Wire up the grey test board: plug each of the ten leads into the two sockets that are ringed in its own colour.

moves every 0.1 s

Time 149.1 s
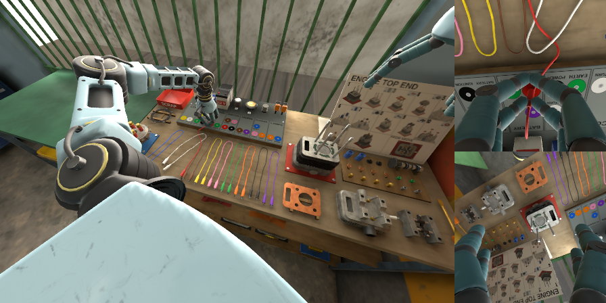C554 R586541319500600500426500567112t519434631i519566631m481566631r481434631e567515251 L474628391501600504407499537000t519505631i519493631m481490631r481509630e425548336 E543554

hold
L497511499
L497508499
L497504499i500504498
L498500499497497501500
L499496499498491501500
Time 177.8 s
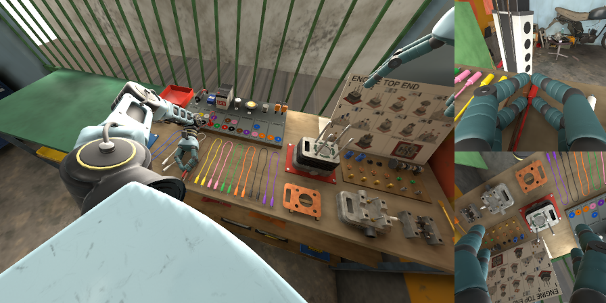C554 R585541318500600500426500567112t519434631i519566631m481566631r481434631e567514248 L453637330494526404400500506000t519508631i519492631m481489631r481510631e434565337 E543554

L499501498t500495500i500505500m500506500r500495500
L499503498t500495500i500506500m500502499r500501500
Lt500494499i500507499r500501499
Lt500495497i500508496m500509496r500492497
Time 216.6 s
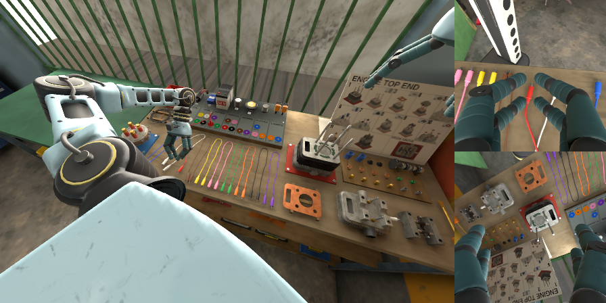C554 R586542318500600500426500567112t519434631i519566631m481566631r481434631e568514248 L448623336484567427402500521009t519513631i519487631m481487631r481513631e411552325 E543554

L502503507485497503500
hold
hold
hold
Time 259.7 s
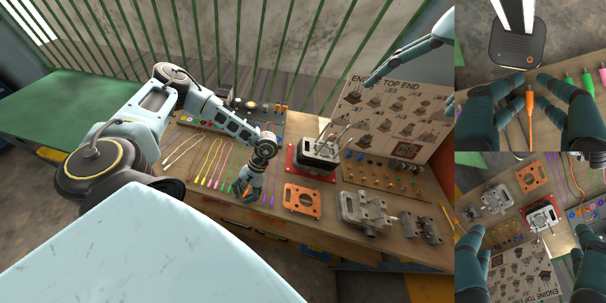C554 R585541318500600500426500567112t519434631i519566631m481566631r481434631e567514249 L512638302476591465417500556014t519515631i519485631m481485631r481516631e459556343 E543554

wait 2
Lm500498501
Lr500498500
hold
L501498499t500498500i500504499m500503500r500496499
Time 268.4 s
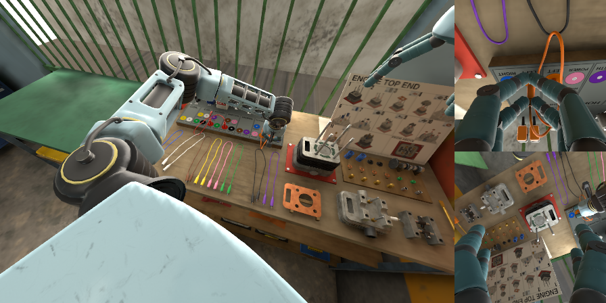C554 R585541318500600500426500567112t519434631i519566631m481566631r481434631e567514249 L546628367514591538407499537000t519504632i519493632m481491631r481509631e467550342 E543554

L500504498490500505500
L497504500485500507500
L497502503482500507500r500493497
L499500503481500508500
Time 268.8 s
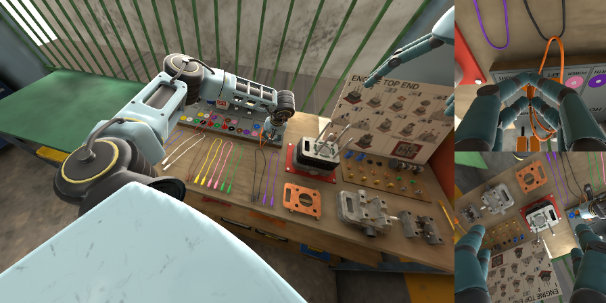C554 R585541318500600500426500567112t519434631i519566631m481566631r481434631e567514249 L546628367508596526407498537000t519504632i519493632m481491631r481509631e469551342 E543554

L500500502484500506500
L501501500489500504500
Lt500495498i500508497m500505498r500495498
Li500507497
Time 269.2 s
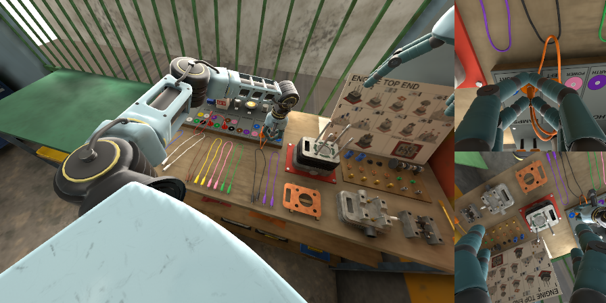C554 R585541318500600500426500567112t519434631i519566631m481566631r481434631e567514249 L546627367503599512407499538000t519504632i519493632m481492631r481509631e473552341 E543554

Lt500496497
Lr500494498
hold
L499503500496500502500t500496498
L500504501491500504500i500506497
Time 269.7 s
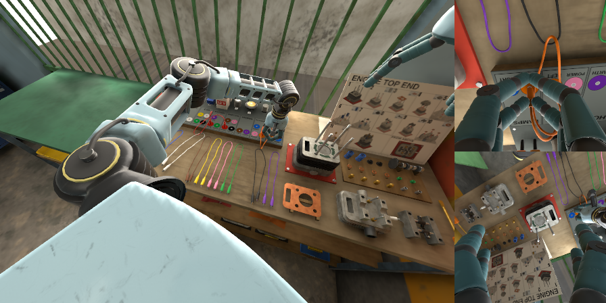C554 R585541318500600500426500567112t519434631i519566631m481566631r481434631e567514249 L546627367503599512407499538000t519505631i519493632m481492631r481509631e473552341 E543554

L500505501487500506500
L500507500486500506500t500496498
L499509499489500505500i500505497
L499510499t500497498
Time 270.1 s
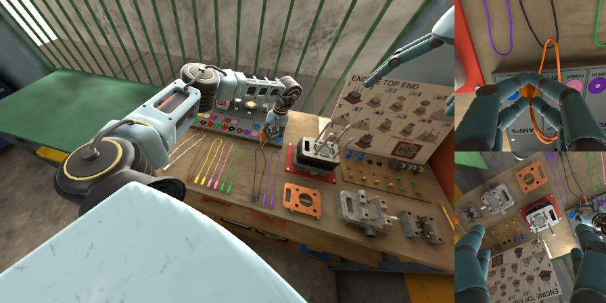C554 R585541318500600500426500567112t519434631i519566631m481566631r481434631e567514249 L546628368497600498407498538000t519505631i519493632m481492630r481509631e479554339 E543554

L498510499t500494497i500509496m500508497r500491497
Li500510496m500509497
Lt500493498i500510496
Li500510496
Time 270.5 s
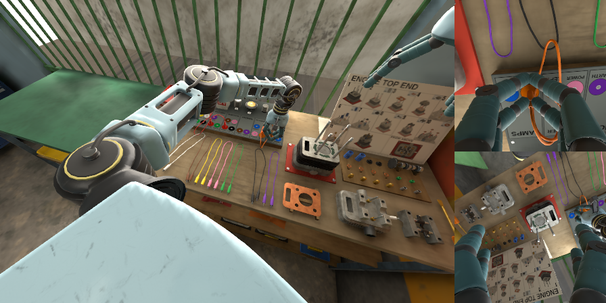C554 R585541318500600500426500567112t519434631i519566631m481566631r481434631e567514250 L547628368497600497407498538000t519504631i519493631m481492630r481509630e481555340 E543554

hold
Lt500493497
L499506500t500493497i500511495
L499499500
L500493499t500492497i500512495
L500493499
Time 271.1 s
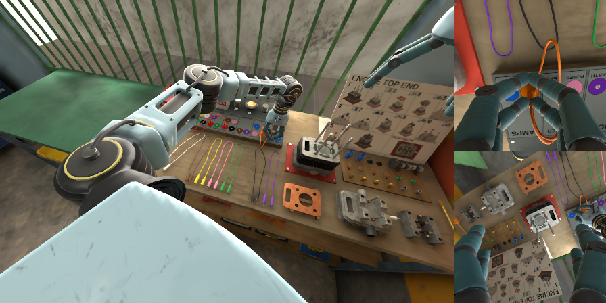C554 R585541318500600500426500567112t519434631i519566631m481566631r481434631e567514249 L546628368496600496407498538000t519504631i519492632m481491631r481509631e480554339 E543554

Li500513495r500490496
Lt500492496i500514494m500511495r500489495
Lm500511495
Li500514494
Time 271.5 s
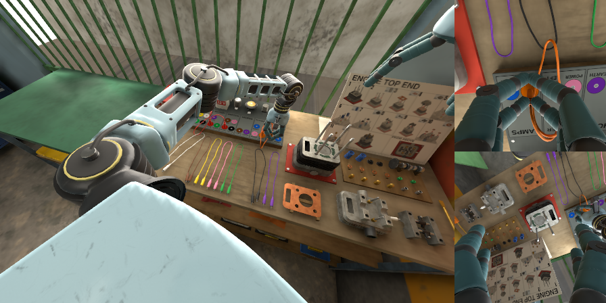C554 R585541318500600500426500567112t519434631i519566631m481566631r481434631e567514249 L546627367496600495407498538000t519503631i519492632m481492631r481509631e480554338 E543554

Lm500510496
L500498499t500494497i500511495m500508496r500492496
Lt500501498i500504497m500502498r500498498
Lt500508500i500497499m500496500r500503500
Lt500508500i500495499m500495500r500504500
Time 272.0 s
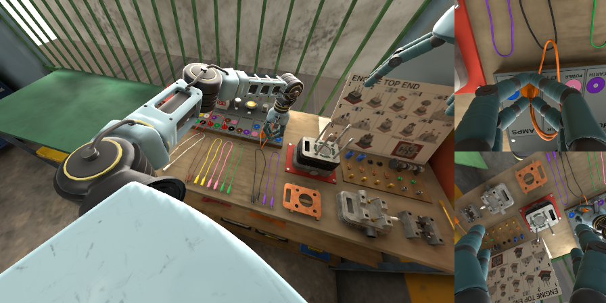C554 R585541318500600500426500567112t519434631i519566631m481566631r481434631e567514249 L546626367496600495407498538000t519506631i519492631m481491631r481509631e480554338 E543554

Li500495500r500504500
Lt500503500
Lr500501500
hold
L500498498
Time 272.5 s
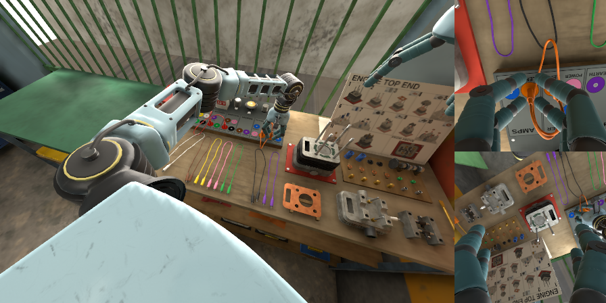C554 R585541318500600500426500567112t519434631i519566631m481566631r481434631e567514249 L546626367496600495407498538009t519513631i519487631m481487631r481513631e480554338 E543554

L500496498
L500490498
L499483498
L497473491497499500500
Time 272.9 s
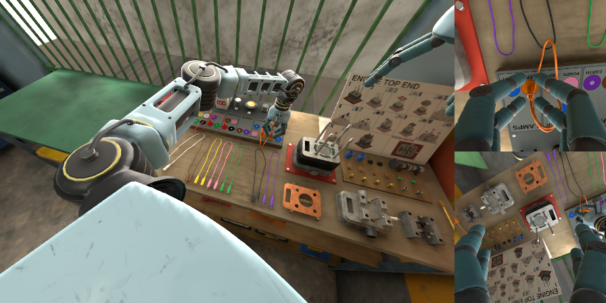C554 R585541318500600500426500567112t519434631i519566631m481566631r481434631e567514248 L546624367496600495407498538009t519513631i519487631m481487631r481513631e479553339 E543554

L494464481492499501500
L490466467485499504500
L486475456480499507500
L484488447477499509500
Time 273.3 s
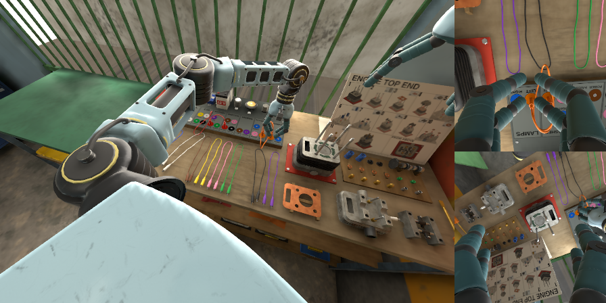C554 R585541318500600500426500567112t519434631i519566631m481566631r481434631e567514249 L544614358493598482407500537009t519513631i519487631m481487631r481513631e476549340 E543554

L483497444476499510500
L483504443475499510500
L483509443475499510500
L483512443475498509500
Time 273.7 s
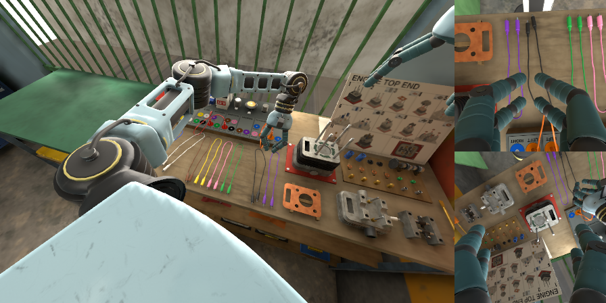C554 R585541318500600500426500567112t519434631i519566631m481566631r481434631e567514249 L537614337482587454406500535009t519513631i519487631m481487631r481513631e474553340 E543554

L483515443475498509500
L482518444475499509500
L483520445475499509500e501524496
L485519450477499508500e501523495
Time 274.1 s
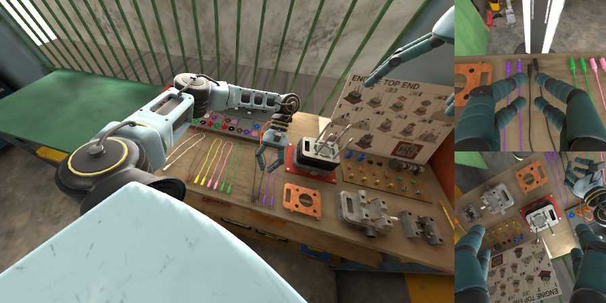C554 R585541318500600500426500567112t519434631i519566631m481566631r481434631e567514249 L531620318475568431406500534009t519513631i519487631m481487631r481513631e473560340 E543554

L487517457481499507500
L491512470487499505500
hold
L498502493
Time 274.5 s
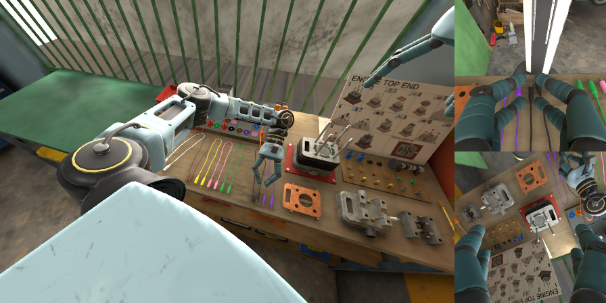C554 R585541318500600500426500567112t519434631i519566631m481566631r481434631e567514248 L529624309473557422406500533009t519513631i519487631m481487631r481513631e473566339 E543554

hold
hold
hold
L498515496493500503500
L496529494486500505500
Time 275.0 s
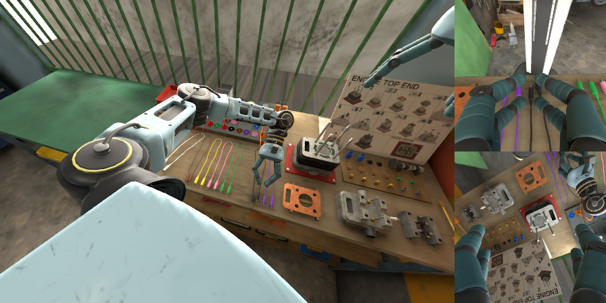C554 R585541318500600500426500567112t519434631i519566631m481566631r481434631e567514248 L528624309472555421406500533009t519513631i519487631m481487631r481513631e473567338 E543554

L496536493480500507500
L497532494479500507500
L499523495483500506500
L499515495487500505500
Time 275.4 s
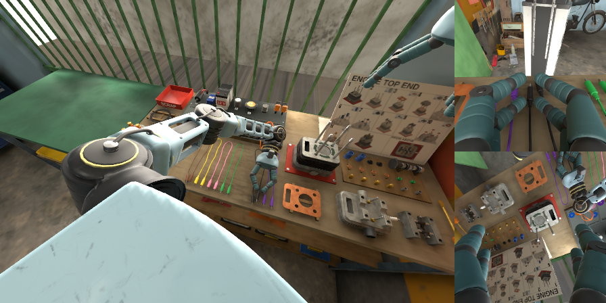C554 R585542318500600500426500567112t519434631i519566631m481566631r481434631e567514248 L527635307469532411406500533009t519513631i519487631m481487631r481513631e483579330 E543554

L499507496
L499503497497500501500
hold
Lt500495500i500505500m500504500r500496500
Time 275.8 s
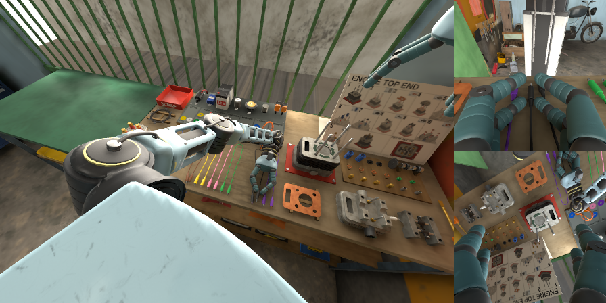C554 R585541318500600500426500567112t519434631i519566631m481566631r481434631e567514248 L527637307468526409406500533009t519513631i519487631m481487631r481513631e487582326 E543554

hold
L499499498t500495500i500505500m500504500r500496500
Lt500495500i500505500m500505500r500495500
Lt500495500i500505500m500505500r500495500
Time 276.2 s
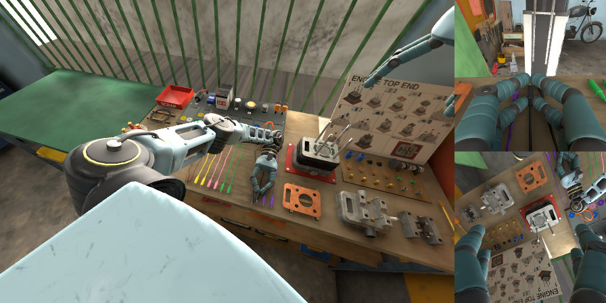C554 R585542318500600500426500567112t519434631i519566631m481566631r481434631e567514248 L527637307468526409406500533000t519507631i519492631m481490631r481510631e487582326 E543554

L499501499t500494500i500506500m500500499r500500499
L499502498t500494499i500507499m500500499r500500499
L499502498t500496498i500506497m500506498r500494498
Lt500493496i500512494m500512496r500488496
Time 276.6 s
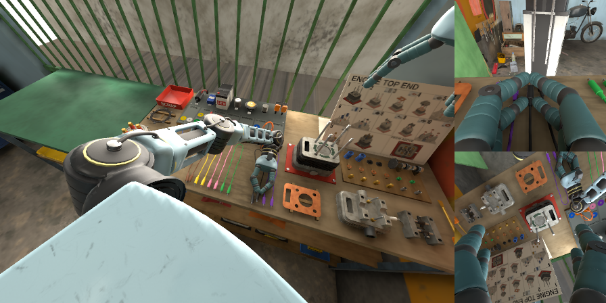C554 R585541318500600500426500567112t519434631i519566631m481566631r481434631e567514249 L527637307468526409406500533000t519505632i519493633m481490631r481510631e487582326 E543554

Lt500490494i500516491m500516494r500484494
Lm500516493r500484493
Lt500490495i500516492
hold
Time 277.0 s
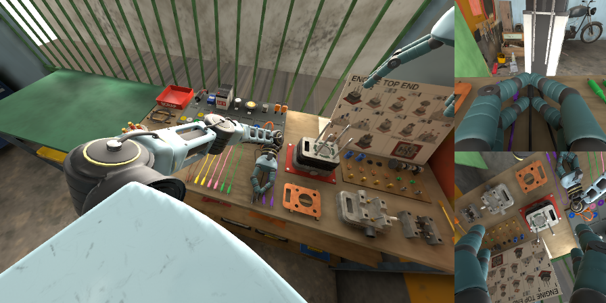C554 R585542318500600500426500567112t519434631i519566631m481566631r481434631e567514249 L527637307468526409406500533000t519505631i519494632m481492631r481509631e487582326 E543554

L499498498t500491496i500514493m500513494r500486494
L499490498i500513494m500512495r500487495
L497477506504501499500t500492496i500512494r500488495
L492462518511503496500t500493497i500512495m500511496
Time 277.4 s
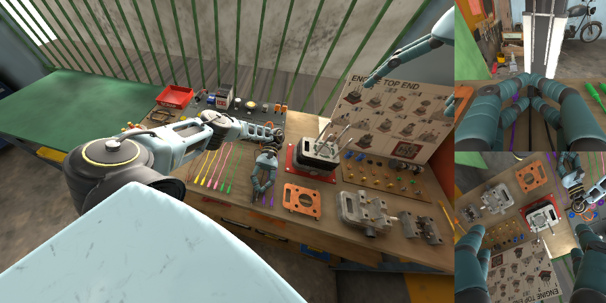C554 R585542318500600500426500567112t519434631i519566631m481566631r481434631e567514248 L527633307468528410406500534000t519505631i519494632m481492631r481509631e485580328 E543554

L486455532520504492500i500511495r500489496
L481456543527505489500m500510496r500490496
L478462550532506487500i500511495
L477467554534507486500
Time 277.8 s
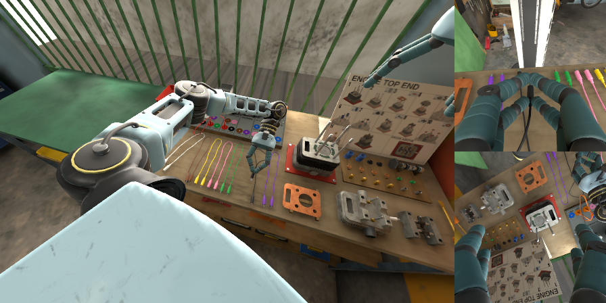C554 R585541318500600500426500567112t519434631i519566631m481566631r481434631e567513248 L521620322468559425408500539000t519505631i519493632m481492632r481509632e471565339 E543554

L476471555534508485500
L476474556534508484500
L476479556534508483500i500510495
L476483557534507482500
